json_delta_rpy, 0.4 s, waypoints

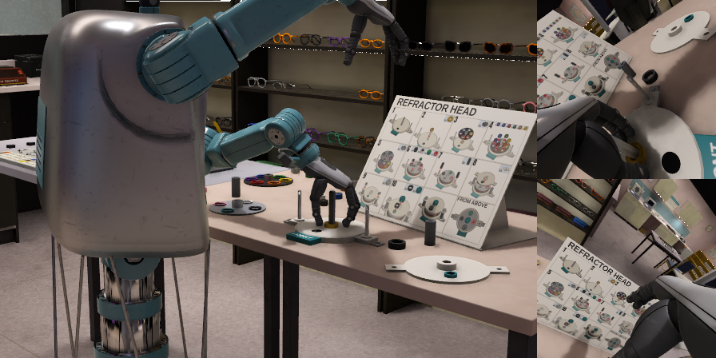R 525 13 1230, 0 0 -100, 100 0 0, 96, tips 15 -12 123, 21 106 124, 4 106 125. L 445 26 890, 0 0 -100, -94 35 0, 41, tips 16 -18 125, 24 -74 126, 6 -74 126. Base. Camera -248 -1535 1340, 32 92 -21, 94 -33 0

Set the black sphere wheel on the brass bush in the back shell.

{"right": {"position": {"x": -0.2, "y": 0.3, "z": 0.0}}, "left": {"position": {"x": 0.1, "y": 0.0, "z": 22.1}, "grip": 0.41, "thumb": {"thumb_x": -0.1, "thumb_y": -1.0, "thumb_z": 0.0}, "index": {"index_x": 0.0, "index_y": 0.9, "index_z": 0.0}, "middle": {"middle_x": 0.3, "middle_y": -0.2, "middle_z": 0.0}}, "base": {"forward": -0.1, "left": -0.1, "turn_left": 0.0}}
